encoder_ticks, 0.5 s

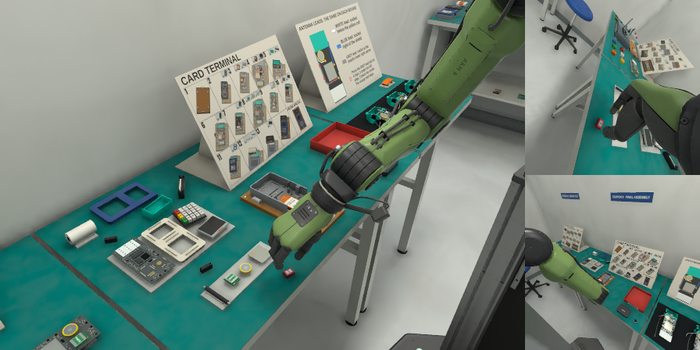R joints -17 26 117 -67 17, 391 -320 867, -3 -25 -97, 99 -12 0, 16, tips 15 25 124, 16 68 125, 6 44 74, -10 40 66. Torso joints 806. Base. Camera 787 66 1443, -53 -63 -57, -76 65 0
1858,2339,3380,1290,2240,16,15,25,124,16,68,125,6,44,74,-10,40,66,806,0,0,2048

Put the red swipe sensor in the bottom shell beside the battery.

1856,2336,3375,1297,2238,15,15,25,124,15,69,125,6,44,74,-10,40,66,806,0,0,2048
